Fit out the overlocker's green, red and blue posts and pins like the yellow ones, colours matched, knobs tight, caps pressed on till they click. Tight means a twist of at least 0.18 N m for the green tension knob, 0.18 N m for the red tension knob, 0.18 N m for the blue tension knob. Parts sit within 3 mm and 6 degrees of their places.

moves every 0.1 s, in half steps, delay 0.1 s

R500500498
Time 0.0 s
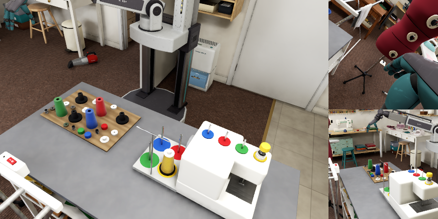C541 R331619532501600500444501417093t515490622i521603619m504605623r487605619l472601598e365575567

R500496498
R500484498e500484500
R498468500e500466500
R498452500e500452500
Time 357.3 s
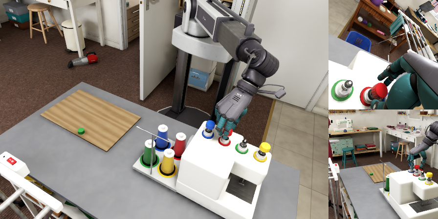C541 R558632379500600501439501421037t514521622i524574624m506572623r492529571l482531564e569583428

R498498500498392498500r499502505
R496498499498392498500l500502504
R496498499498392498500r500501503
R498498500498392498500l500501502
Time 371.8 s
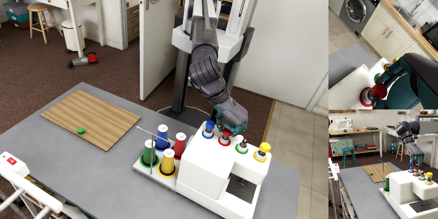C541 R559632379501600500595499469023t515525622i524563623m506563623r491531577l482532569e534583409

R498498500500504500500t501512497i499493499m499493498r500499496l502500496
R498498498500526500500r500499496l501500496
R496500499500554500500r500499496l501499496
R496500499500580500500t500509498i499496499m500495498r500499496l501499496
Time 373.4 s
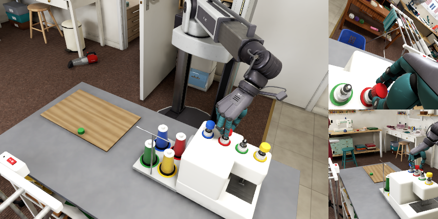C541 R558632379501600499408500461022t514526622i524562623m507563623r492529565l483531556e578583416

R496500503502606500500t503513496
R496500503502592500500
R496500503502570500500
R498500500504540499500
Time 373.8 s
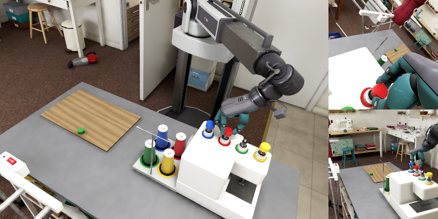C541 R558632380500600499403500524022t514525622i524562623m506563623r492529565l483531556e581583402

hold
R498498500502502498500t502509498i499497500m499496499
hold
Rt502507499i499498500m500497499
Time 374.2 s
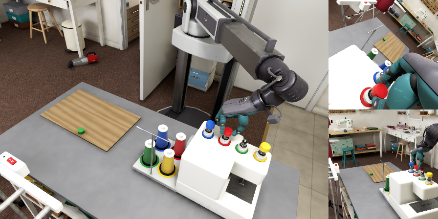C541 R558632380500600500409500541022t515525622i524562623m506563623r492529565l483531556e580583397

R496500501t500503500i500499500m501499500r500500499
R496500501500494500500t499500500i500499500m501500500r500500501
R498500500500472500500t500500499i500501500m500501500r499500500
R498500498500446500500t500500499r500500499
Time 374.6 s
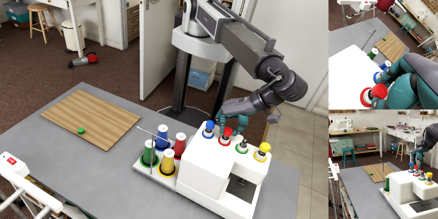C541 R558632380500600500408500539024t515524623i524562623m507563623r492528565l483531556e580583397

R498500498498420500500t500499499i500501500m500501499r500500499
R500500498498402500500t500498500i500503500m500503500
R500498500498392500500t500495500i500512500m500508500r500500503l500500503
R500498500498390500500t500497500i500510500m500508500r500501505l500500505
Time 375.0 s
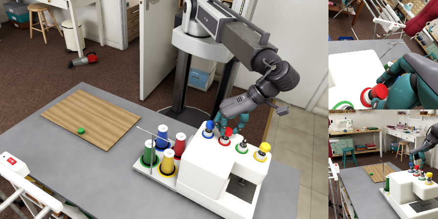C541 R558633379501600500401501487027t515522622i524564623m506565623r492528565l483531556e580583411

R500500500498390500500t500499500i500506500m500505500r500501505l499501510
R500500498498390500500t500502500l500500506
R500498498498392500500t500503500i500499500r500501503
R498498500498392498500r500501503l500500505
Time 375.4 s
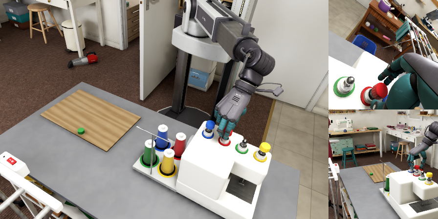C541 R558633379500600501448501415038t515521622i524574623m506573623r492529572l482531564e565584430

R498498500498392498500
R496498499496392499500r499501503
R498498498498392498500r499501503l500501502
R498500500500392498500
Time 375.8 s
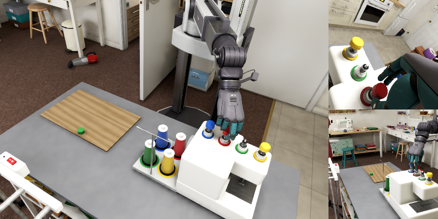C541 R558633379499600500523501403035t515522622i524573623m506573623r492531576l482531569e548584429

R498500500500390498500l501501502
R498498500500392498500r500500501
R498498500500408498500
R498498500502430498500l500501501
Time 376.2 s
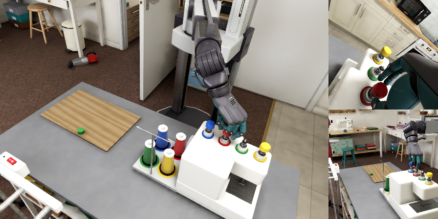C541 R559632379499600499585501447035t515522622i524573623m506573623r491531578l482531570e536583414

R498500500502460498500
R498500500502484498500
hold
hold
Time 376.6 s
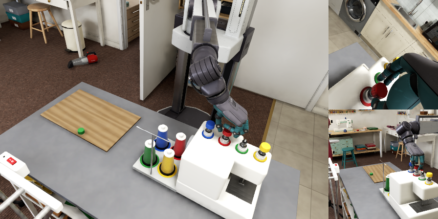C541 R559633379500600500595500469035t515522622i524573623m506573623r491531579l481532571e534584409

Rt500501500i500496500m500498500
Rt500505500i500492500m500495500
Rm500495500
Rt500504500i500492499m500495500
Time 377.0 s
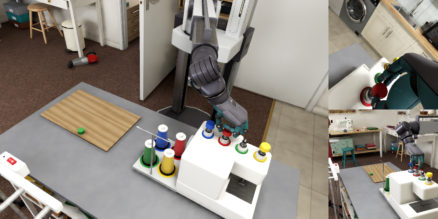C541 R559633379500600500595500469028t515525622i524566623m506569623r491531579l481532571e534584409

Rt500499500i500493499m500495500
Ri500498500m500495500
Rm500495500
hold
Rt501507499i499496499m500498499r500500499l501500500
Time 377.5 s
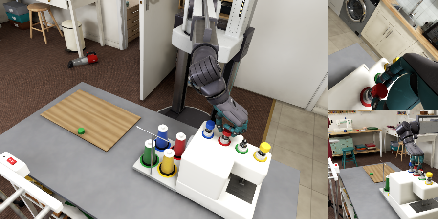C541 R559633379500600500595500469024t515524622i524563623m507563624r491531578l481532571e534584409

Rt501511498i499494499m500496498r500499496l501500497
R496500501500504500500t501514496i499492498m499494497l502499496
R496498501500526500500t501511497i499493499m499495498r500499496
R498498498500554500500t501508498i499494499r500499496l502500496
R498498498500580500500m500495498r500499496l502500496
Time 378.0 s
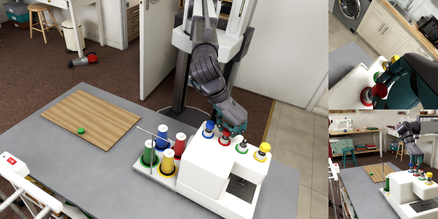C541 R559633379500600500588500452022t515526622i524562623m506564623r491530574l483531566e536584414

R496498499500598500500t501508498r500499496l501499496
R496498499498606498500t501509498r500499496l501499496
R496498499498608500500t501510498m500495498r500499496l500499496
R496498501500608500500t501512497i499494499m500494498r500499496
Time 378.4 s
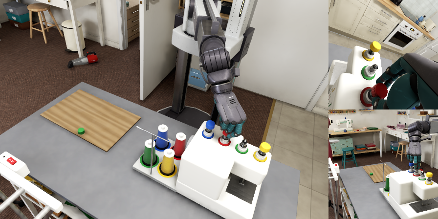C541 R559633379500600501532501405022t514525622i524562623m506563623r492529570l483530560e547584429

R496498501500608500500i498493499r500499496l500500498
R496498501498608500500r500500496l501501498
R496498501500608502500r500500496
R494500501500610502500
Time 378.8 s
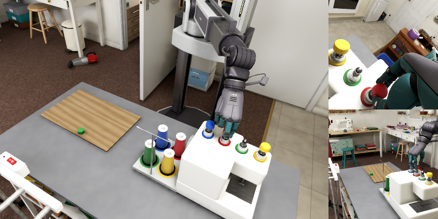C541 R558633379501600500464500407022t514526622i524562623m506564623r492528567l483531557e560584432

R494500501500610502500
R496498501502608500500
R496500501502608500500
R496500503502608500500
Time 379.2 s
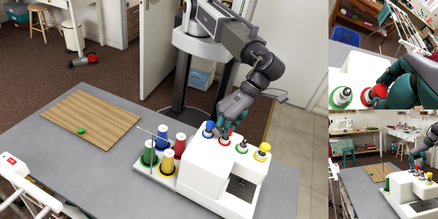C541 R558633379501600499405501469022t514525622i524562623m506563623r492528565l484531557e578583416

R496500503502606500500t503513497i499494499r500501497
R496500503502592500500
R498498500502570500500
R498498500502540500500
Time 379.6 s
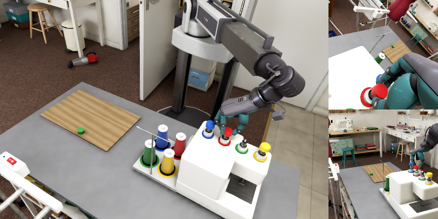C541 R558633380500600499404500530022t515525622i524561623m506563623r492529564l484531556e581583402

Rt502509497i499496499m500496498l500500501
hold
hold
R498500500t501505499i500498499m500498499r500500499
R498500500500494500500t500500501i501500500m500500501r500500501l501500500
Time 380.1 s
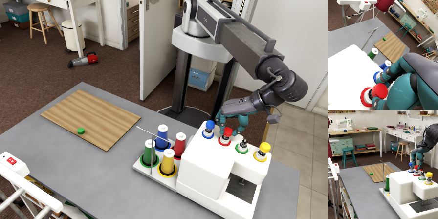C541 R558633380500600500408500540022t515525622i524562623m507563623r492529564l483531556e580583397

R498500500500472500500i500501500m500501500r500500501
R498500498500446500500t500499500m500501500r500500499
R498500498500420500500i499501500r500500499
R498498498500402500500t500499499i500501500m500502500
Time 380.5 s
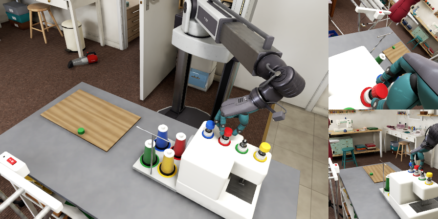C541 R557633379500600500400500506026t515523622i524563623m507565623r492529565l484531556e581583406

R500498500498394500500t500496500i500505500m500506500r500500501l500500501
R500498500498390500500t500496500i500512500m500509500r500500505l499500505
R500500498498390500500t500498500i500510500m500506500r499501509l500499507
R498498498498392500500t500501500i500504500l499501507
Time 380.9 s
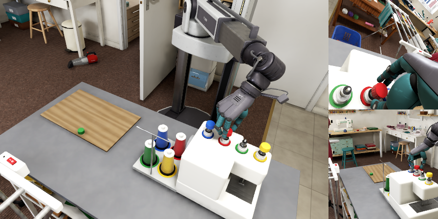C541 R558633379500600501425501434038t515520622i524573623m507573623r492529570l483531560e573584424

R500498500498392498500t500503500i500499500r499502507l500501507
R498498500498392498500r500502505l499502507
R498498500496392499500l500501506
R498498498498392498500l500501502
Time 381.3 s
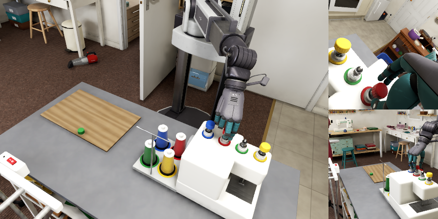C541 R559633379499600501494501400035t515522622i524572623m507573623r492531577l482532569e556584432

R498500498498392498500l500500502
R498500498500392498500
R498500500500390498500
R498498500500392498500
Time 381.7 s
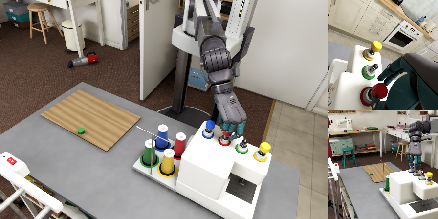C541 R559633379499600500559501419035t515523622i524572623m507573623r492532578l482532570e544584426

R496498501500408498500
R498500500502428498500
R498500500502458498500
hold
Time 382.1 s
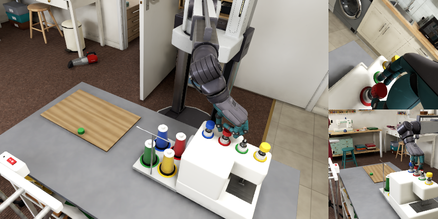C541 R559633379500600499594500467035t515523622i524572623m507573623r492532578l482532570e535583411

hold
hold
Rt500504500i500492500m500496500
Rt500505500i500491500m500494500
Rt500505500i500491499
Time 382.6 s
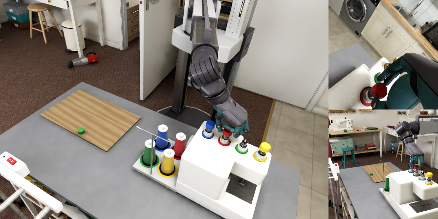C541 R559633379500600499595500469033t515523622i524571624m507572623r492532578l482532570e534584409

Rt500500499i500492499m500494500
Ri500498500m500494500
Ri499499500m500494500
Rt500501500i499500500m500494500
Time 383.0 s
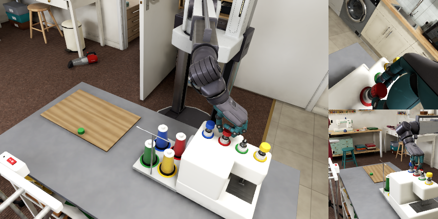C541 R559633379500600500595500469025t515524622i525563623m507564623r492532578l482532570e534584409

Rt501505499i499496499m499498499
Rt501510498i499494499m499497498r500499497l501500498
Rt501512497i499493498m499495497r500499496l502499496
R496498501500514500500r500499496
R496498501500540500500r500499496l502499496
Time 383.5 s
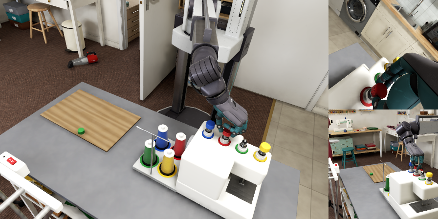C541 R559633379500600500594500466023t514525622i524563623m506563623r492531575l483531567e534584410

R496498501500568500500i499493499m500494498r500499496l501499496
R496498499500590498500t501512497i499492498m500493497r500499496l501499496
R496498499500604498500r500499496l501499496
R496498499500608500500r500499496l501500497
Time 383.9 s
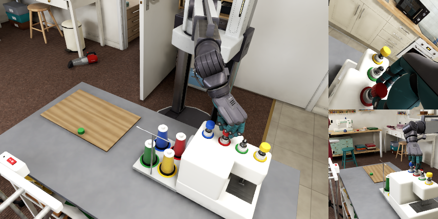C541 R559633379500600501558500419022t514526622i524563623m506563623r492529571l484530562e541584424

R496498501500608500500r500499496
R496498501498608500500r500499496l500501498
R498498500498608500500r499499496
R498498500498610500500
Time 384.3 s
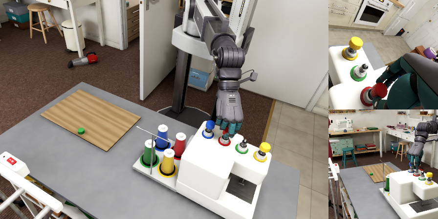C541 R558633379501600501483501401022t514526622i524563623m506563623r492528567l483530558e558584432

R496498501500610500500r500500497l500501499
R496498501500610502500
R496498501502610502500
R496498501502610502500t503512497r500501498l501500500
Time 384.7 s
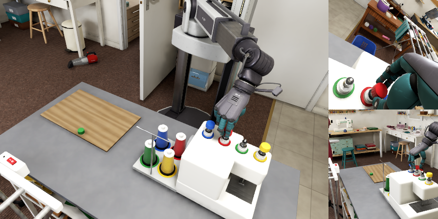C541 R558633379501600500424500435022t514526622i524562623m506563623r492528565l483531557e570584427

R496498501502608500500
R496498501502610500500
R496498501502600500500
R498498500502582502500
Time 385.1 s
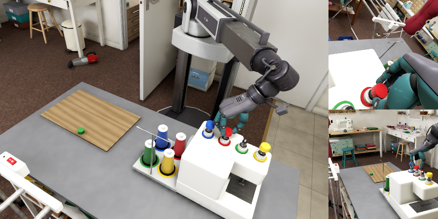C541 R558633380501600499401501516022t514525622i524562622m506563623r493529564l483531557e581583404

R498498500502556502500
R498498500502528500500
hold
R498498500502502500500t504512497i499494499m500494498
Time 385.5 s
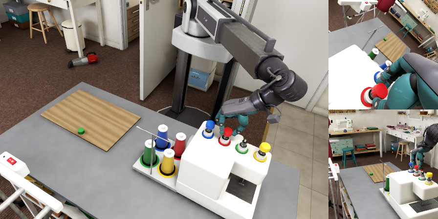C541 R558633380500600499408500540022t513525622i524562622m506563623r493529564l483531557e581583397

hold
hold
Rt502506499i499497500m500496499
R496500501500494500500t499500500i500500499m499500500r500500501
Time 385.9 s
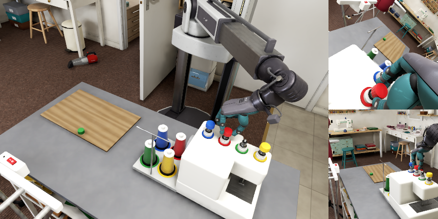C541 R558633380500600500409500540023t514525622i524562623m507563623r493529564l483531557e581583397

R498500498500472500500t500499500i500501500r500500501
R498500498500446500500m500501500r500500499
R498500498500420500500t500499500i500502500m500501500r500500499
R498500498500402500500i500502500m501502500
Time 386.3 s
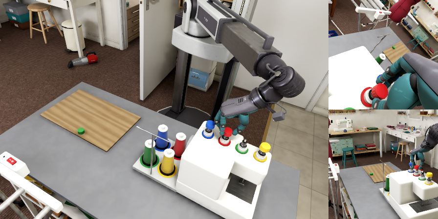C541 R557633379500600500400500506026t513523622i524563623m506564623r493529565l483531557e581584406

R500498500498392500500t500496500i500508500m500505500r499500500l500500501
R500498500498392500500t501497500i500509500m500508499r499500503l500499505
R500498500498392500500t501499500i500508500r499501509l499500508
R500500498498392500500t501502500i499502499m500504500l500500506
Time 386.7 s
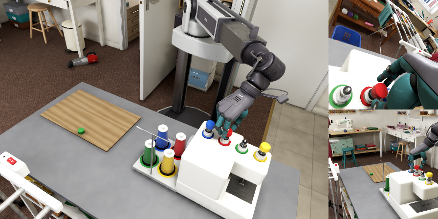C541 R558633379500600501425501434037t514520622i524572623m506572623r492529569l483530561e573584424

R500500500498392498500t501502500r499501506l500502508
R498498500498392498500r500502504
R496498501498392498500r500501503l500501505
R498498498498392498500i500501500r500501502
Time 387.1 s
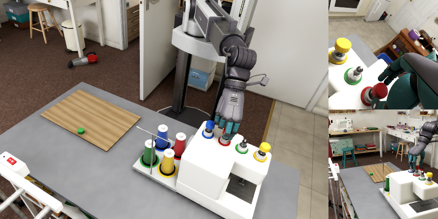C541 R558633379499600501494501400035t515522622i523572623m506573623r492531576l482532568e556584432

R498500498498392498500l500501502
R498500500500392498500r500500501l500501502
R498500500500390498500
R498498500500392498500
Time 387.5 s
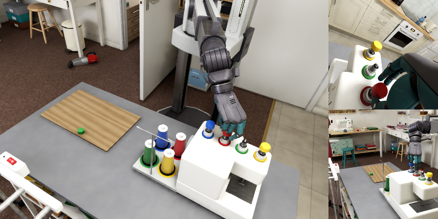C541 R559633379499600500567501425036t515522622i523573623m506573623r492531578l482532570e540584422

R498498500502408498500
R498500500502430498500
R498500500502458498500
hold
